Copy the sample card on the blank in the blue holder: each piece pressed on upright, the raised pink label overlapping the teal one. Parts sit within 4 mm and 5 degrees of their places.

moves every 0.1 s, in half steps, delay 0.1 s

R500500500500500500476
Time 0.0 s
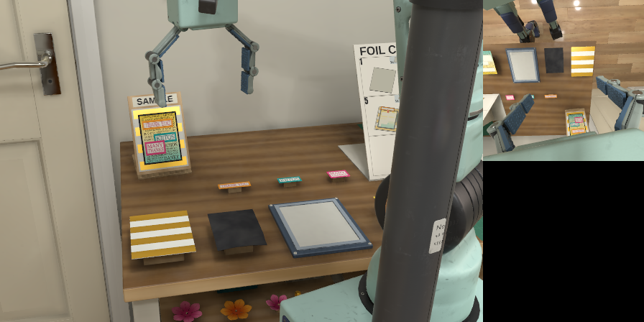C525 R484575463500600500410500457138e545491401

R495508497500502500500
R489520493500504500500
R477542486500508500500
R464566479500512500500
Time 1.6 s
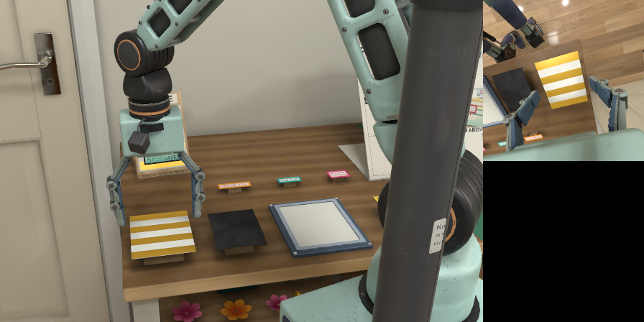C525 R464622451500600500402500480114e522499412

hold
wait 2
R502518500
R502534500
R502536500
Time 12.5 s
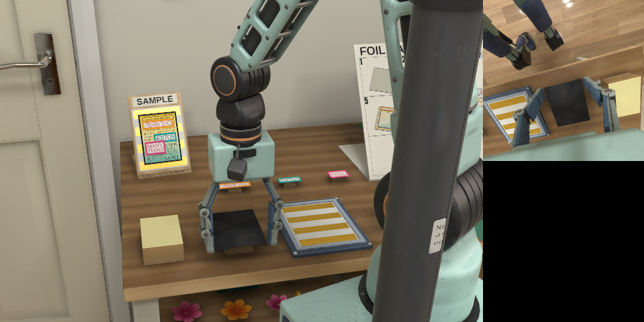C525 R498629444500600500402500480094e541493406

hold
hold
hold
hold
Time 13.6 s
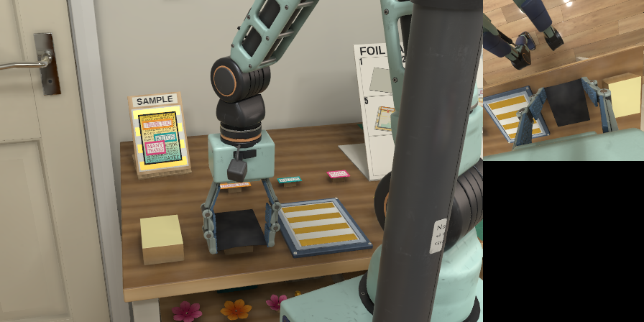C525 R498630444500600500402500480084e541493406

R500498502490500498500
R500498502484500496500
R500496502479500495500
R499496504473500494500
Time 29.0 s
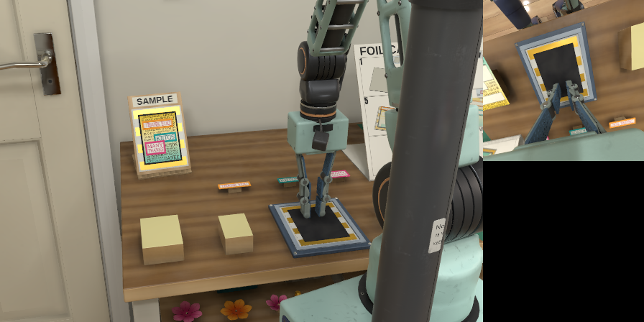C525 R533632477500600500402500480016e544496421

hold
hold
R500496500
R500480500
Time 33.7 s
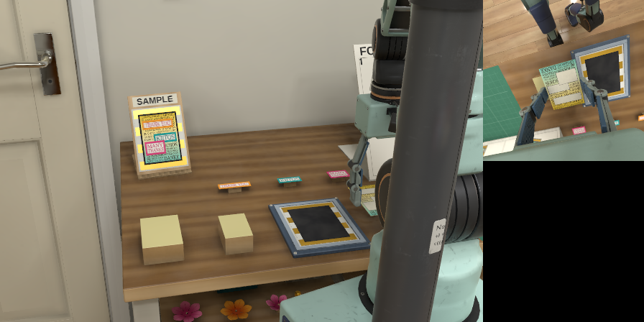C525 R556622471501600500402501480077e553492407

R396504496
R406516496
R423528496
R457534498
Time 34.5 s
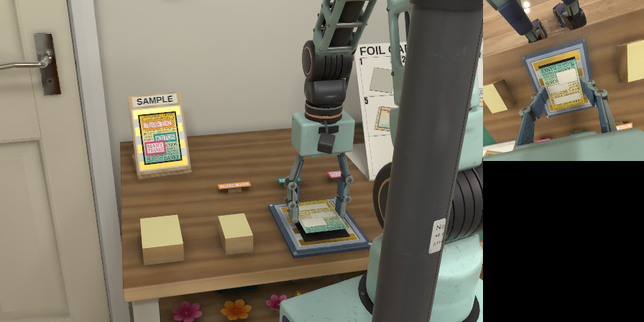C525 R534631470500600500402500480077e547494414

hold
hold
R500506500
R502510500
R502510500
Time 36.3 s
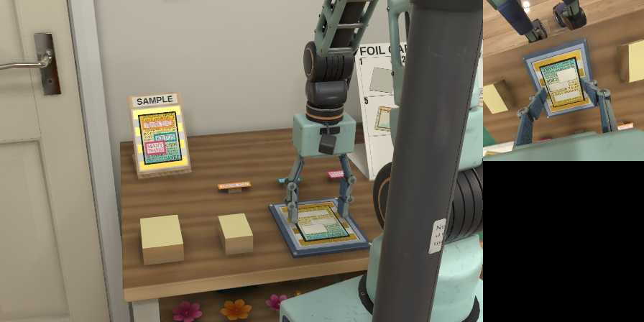C525 R534631470500600500402500480083e547494414

R500500500500500500460
R500500500500500500462
hold
hold
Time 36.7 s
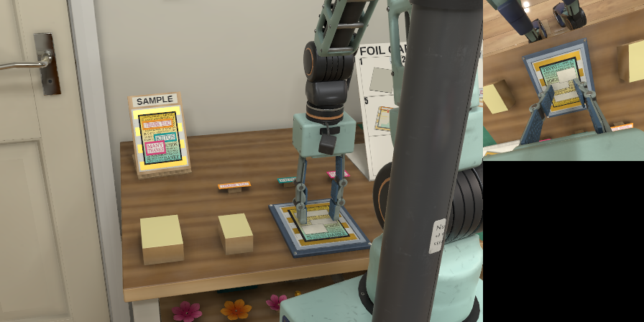C525 R534631470500600500402500480035e547494414

hold
R500504500
R500510500
R500512500
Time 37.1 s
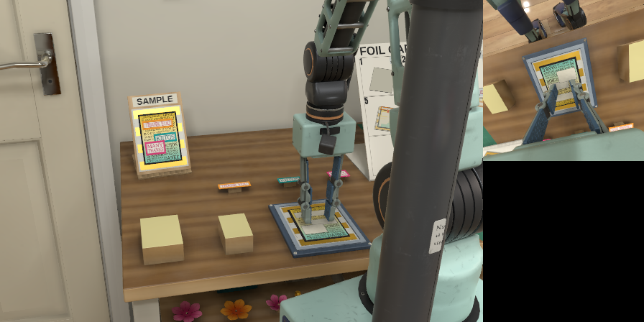C525 R534631470500600500402500480032e546494415

R500510500
hold
hold
R498494500
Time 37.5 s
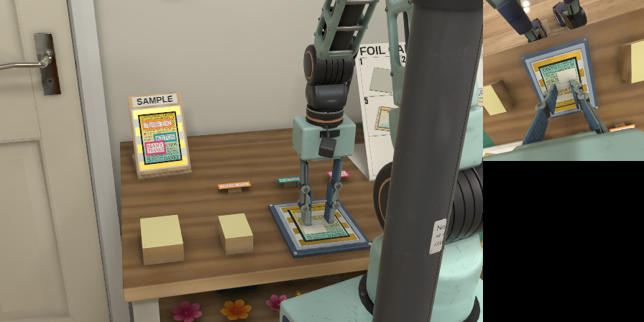C525 R534632470500600500402500480032e546494416

R498478501500500500503
R488462509500494500500
R479458520500488500500
R478474522500478500500
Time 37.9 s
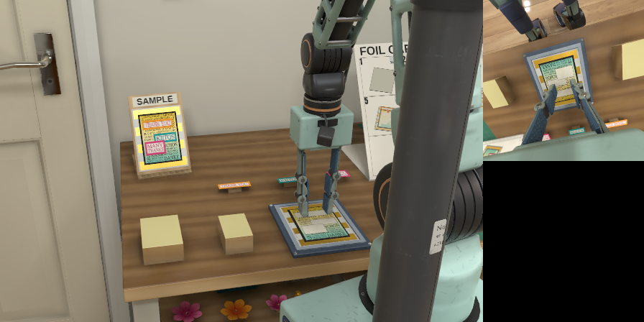C525 R532625472500600500403500475035e547493412

R481488518500468500500
R479498520500464500500
R472500524500464500500
R469500528500464500500
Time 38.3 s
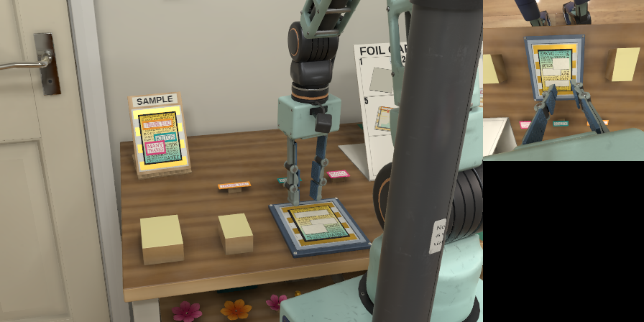C525 R526624477500600500413500451035e545494415

R471500528500464500500
R469500528500464500500
R469500528500464500500
R469500528502464500500
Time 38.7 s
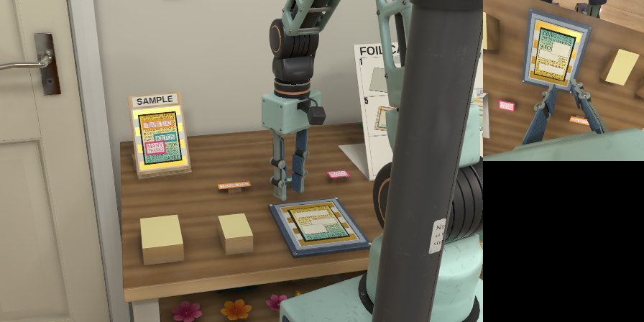C525 R520624483500600500430500429035e543496421

R470500530502464500500
R468500530500466500500
R469500528500466502500
R468500530500464502500
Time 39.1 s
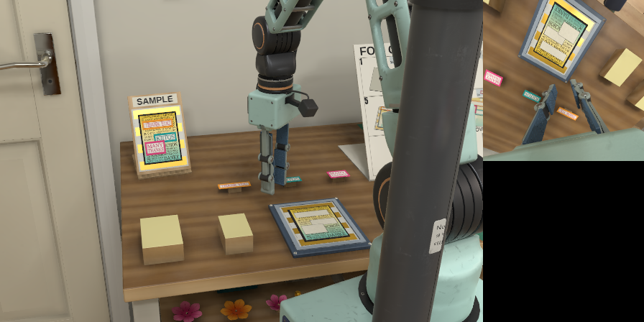C525 R513624489500600500452500413035e540499426

R471500528500464500500
R469500528502464500500
R469500528502464500500
R471500528500466500500e482516523
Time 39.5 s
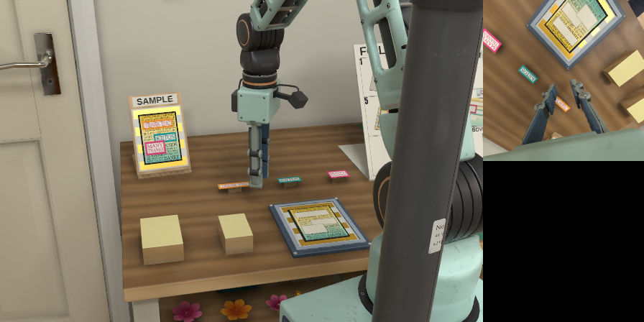C525 R506624495500600500478500402035e538502432

R468500530500466500500
R469500528500464500500
R471502526500464500500
R476502525501466502500
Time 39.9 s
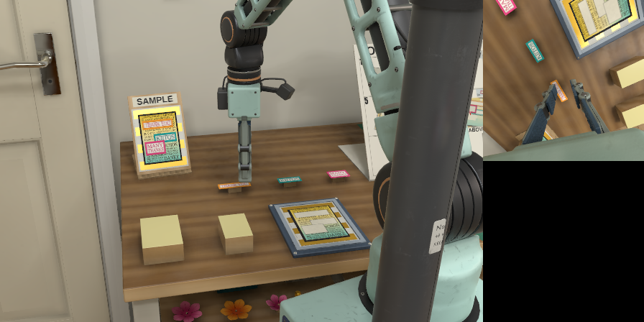C525 R499624502501600500505500400035e535506437

R479502518501470502500
R485508513500482500500
R488516509
R492514506502498500500
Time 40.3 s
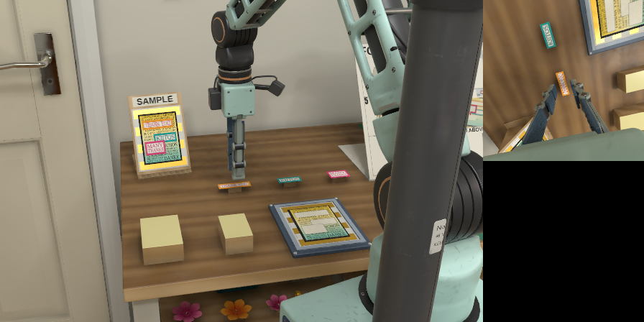C525 R495626505500600499520499402035e533509441

R500508502
hold
hold
hold
R498514500
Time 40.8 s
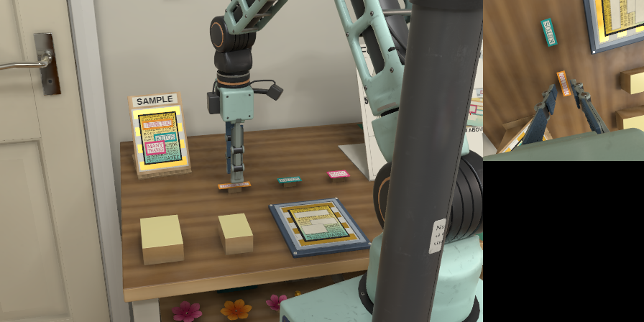C525 R495627505500600501520501402035e533509441

R499526498
R500526498
R500520498
R500512500
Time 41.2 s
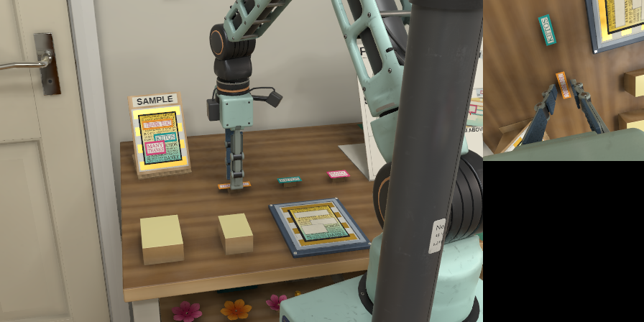C525 R495631505500600501520501402035e532511443

R500506500
hold
R500500500500500500482
hold
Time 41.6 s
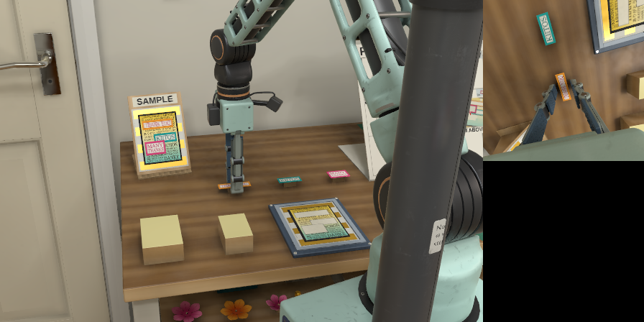C525 R495633505500600501520501402035e532511444

hold
hold
hold
hold
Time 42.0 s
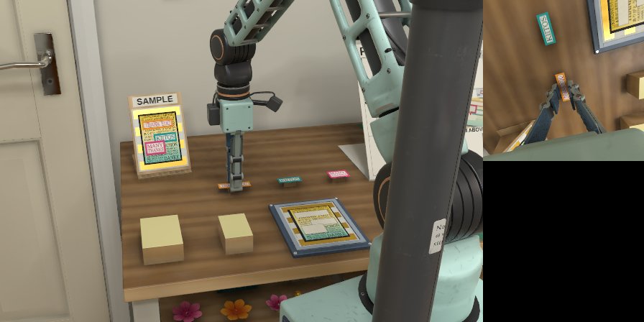C525 R495633505500600501520501402020e532511444

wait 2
R500498500
R500492500
R500482500
R505476495
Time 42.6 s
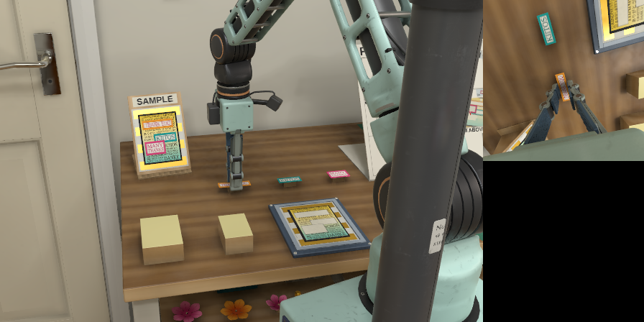C525 R495631505500600501520501402020e533510443

R528478478
R557484458
R577492444498500500500
R585498438
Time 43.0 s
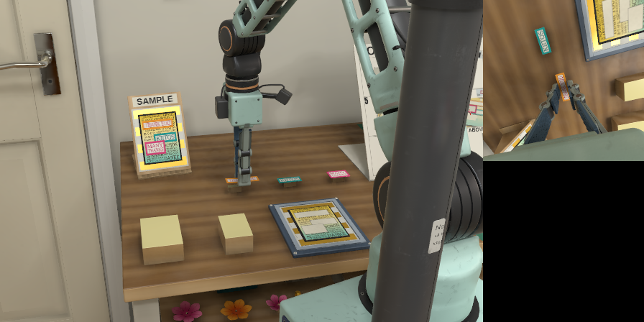C525 R504627499500600501520501402020e539503435

R585500436
R585498436
R582500439
R575502444
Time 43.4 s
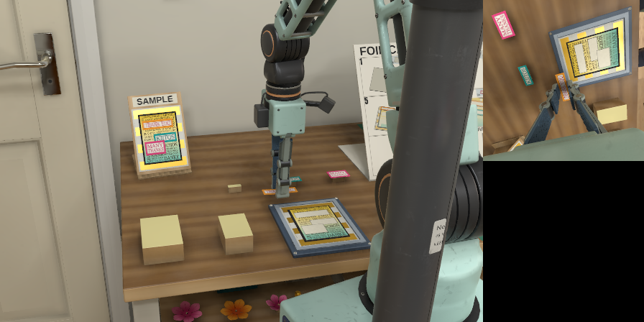C525 R523627484500600501520501402020e548496423

R548510462
R525518479
R510516494
R502508499500500500500
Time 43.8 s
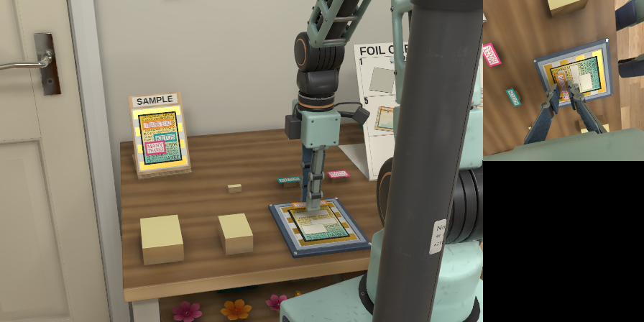C525 R532630477500600500520500402020e550495420

R500502500
hold
hold
R500504500
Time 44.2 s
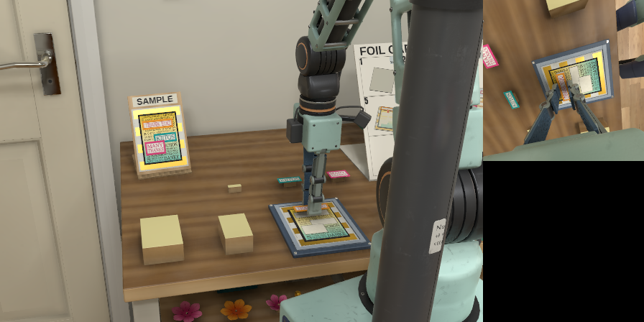C525 R532630477500600500520500402020e550495420

R502510500
R502510500
R500506500
R500504498
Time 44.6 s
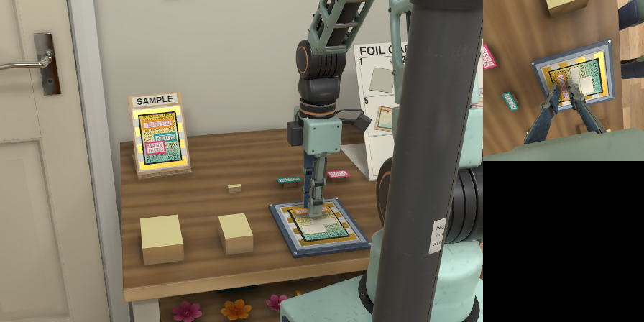C525 R532632477500600500520500402020e549496422

R500502498500500500510
hold
R500500500500500500505
R500496500
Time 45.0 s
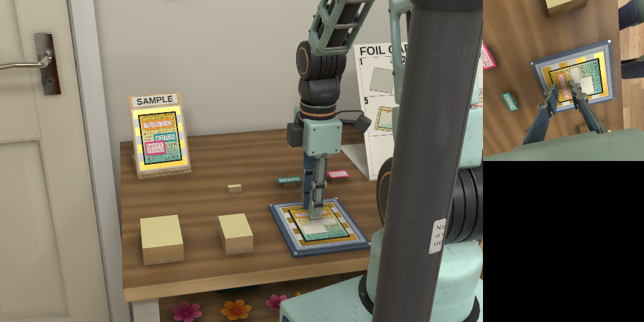C525 R532632477500600500520500402028e549496422

R498490500
R488490497
R478496497
R482500498
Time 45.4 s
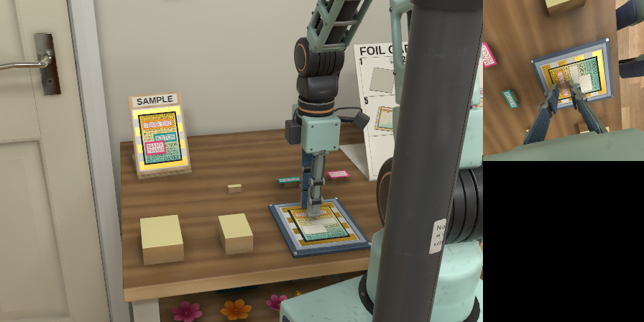C525 R530630477500600500520500402025e549495420

hold
hold
hold
R500500500500500500483
hold
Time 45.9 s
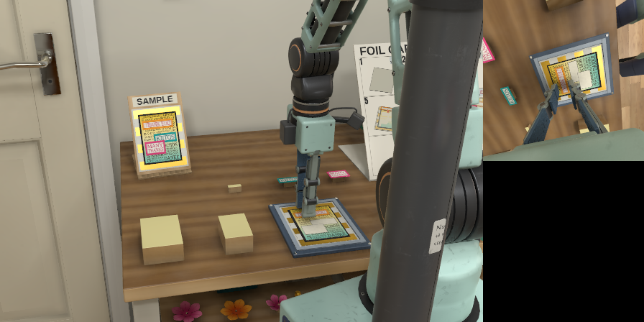C525 R529630477500600500520500402025e549495420

hold
hold
hold
hold
R500504500
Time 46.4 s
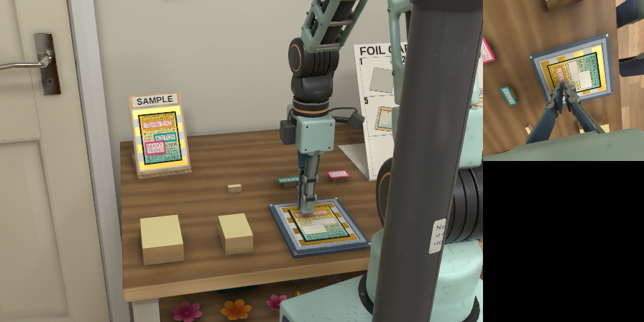C525 R529630476500600500520500402006e549495420

R500510500
R500514500
R500514500
R500508500
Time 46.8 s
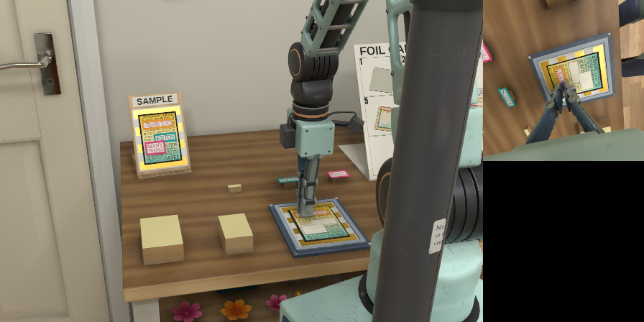C525 R529632477500600500520500402006e548496422

R500508500
R500504500
R500496500
R512492501
R534494506
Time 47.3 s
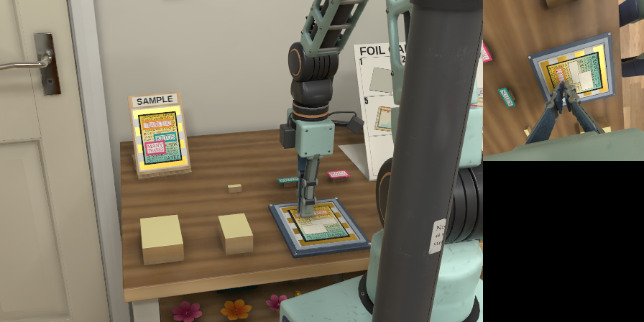C525 R529632477500600500520500402006e549496421

R537504507
R519512505
R504512501
hold
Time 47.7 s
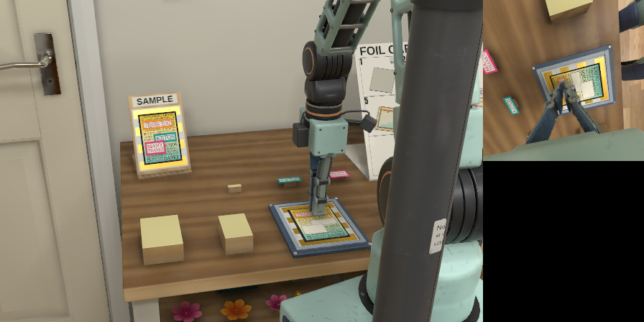C525 R535632478500600500520500402006e550496422

hold
R500496500
R500482502500500500529
R494462517
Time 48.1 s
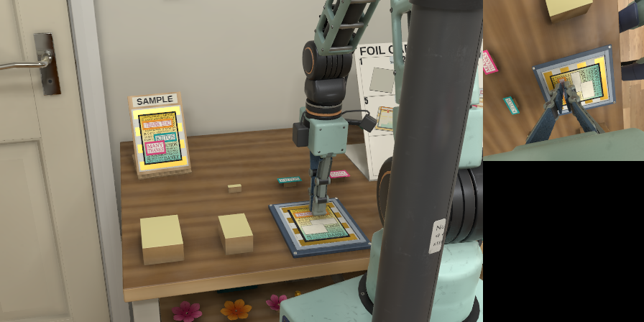C525 R535631478500600500520500402008e550496421

R487452536
R480468559
R475488580
R473498588
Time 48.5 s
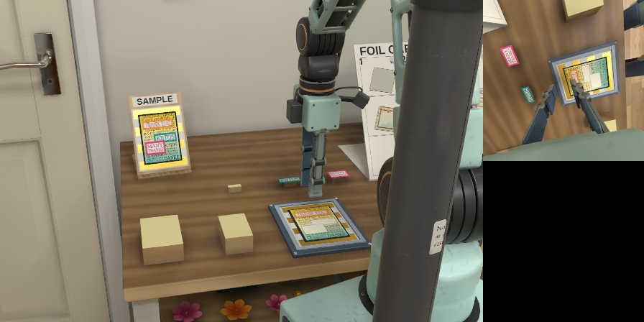C525 R531624490500600500520500402035e549497425

R473500590
R475500580
R477502571
R485510546
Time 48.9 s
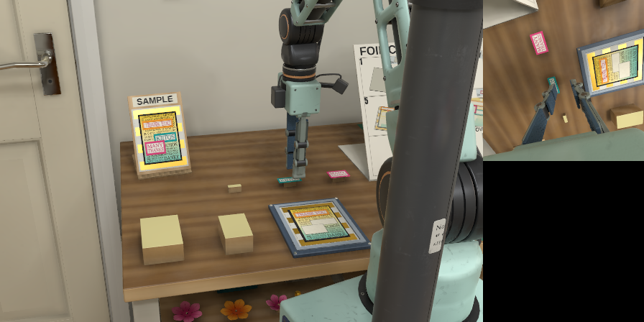C525 R525624508500600499520499402035e546504439

R493518523
R498514510
R500506502
R500502498
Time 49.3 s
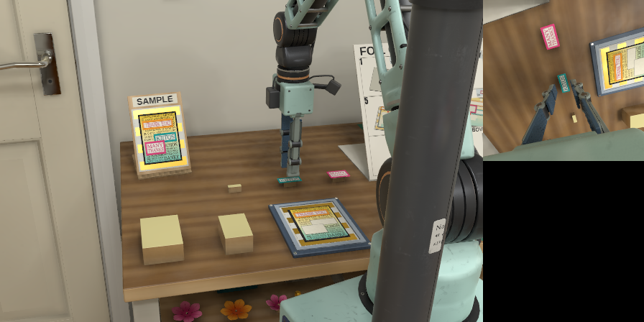C525 R524627511500600500520500402035e546507442

hold
hold
R500514498
R500526498
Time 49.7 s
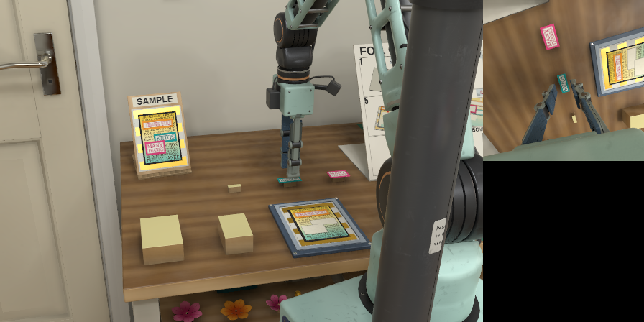C525 R524628511500600500520500402035e546507442

R500528500
R500520500
R500512500
hold
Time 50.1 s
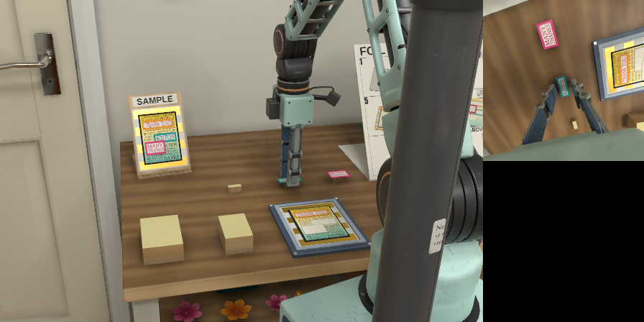C525 R524632511500600500520500402035e545508444

hold
R500500500500500500483
hold
hold
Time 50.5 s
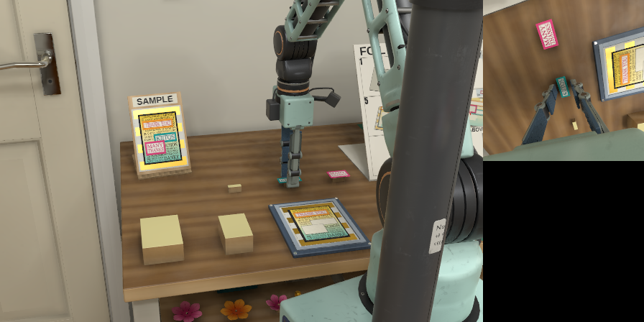C525 R524632511500600500520500402026e545508444

hold
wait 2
R500498500500500500496
R500494500
R500484500
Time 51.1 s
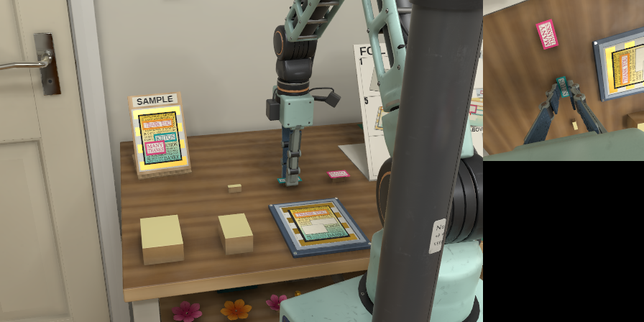C525 R524632511500600500520500402021e545508444

R501478496
R509478471
R516482442
R524488417
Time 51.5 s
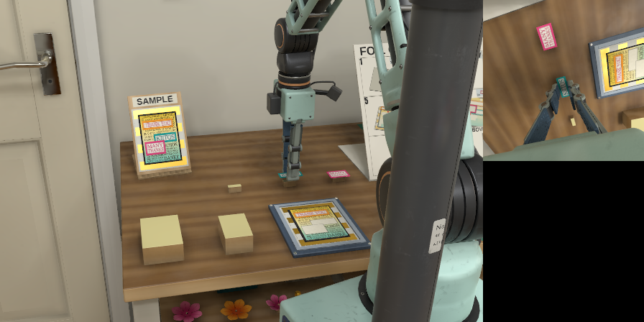C525 R526628506500600500520500402021e547503437

R528496406
R531500403
R530500400
R526500407
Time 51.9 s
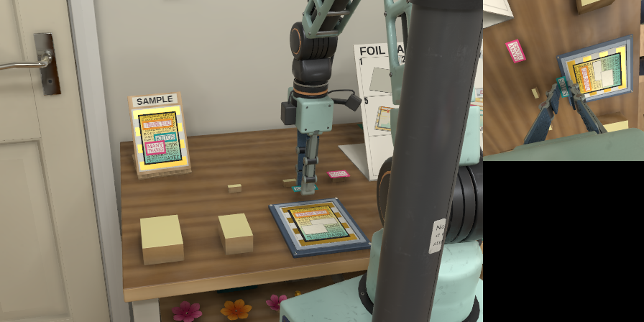C525 R532627486499600501520501402021e550496422

R526502418
R517510444
R509518469
R502514490
